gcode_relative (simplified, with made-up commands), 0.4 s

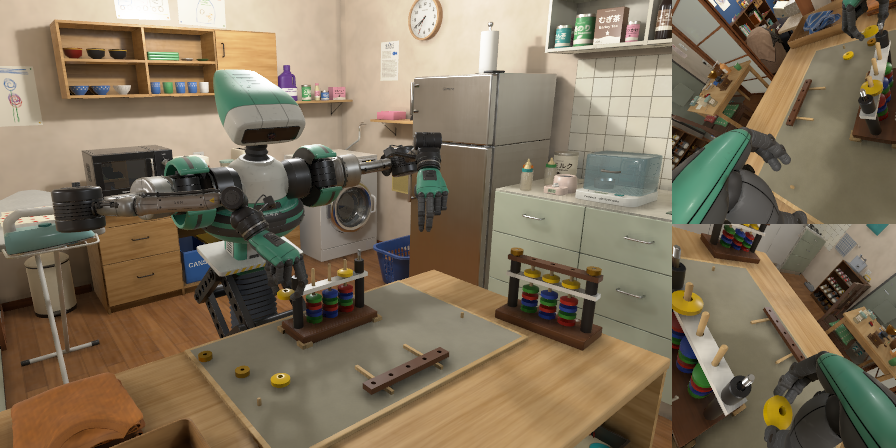R 472 -150 147, 1 1 -100, 88 48 1, 31, tips 15 21 124, 24 67 125, 6 68 126, -10 40 60, -21 40 54. L 476 255 229, 0 0 -100, -77 64 0, 54, tips 15 -12 125, 23 -81 126, 6 -81 126, -10 -40 66, -21 -39 59. Base. Camera 1298 -607 557, -78 56 -27, 59 81 -2

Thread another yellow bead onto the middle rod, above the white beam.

T1 G91 G1 X-14.7 Y58.3 Z62.5 A0.0 B0.2 C-1.6 S16.3
T1 M100 (ring) -0.4 1.3 -2.9
T1 M100 (little) -0.3 0.9 -1.3
T2 G91 G1 X0.0 Y0.0 Z0.0 A0.0 B0.0 C0.0 S54.3
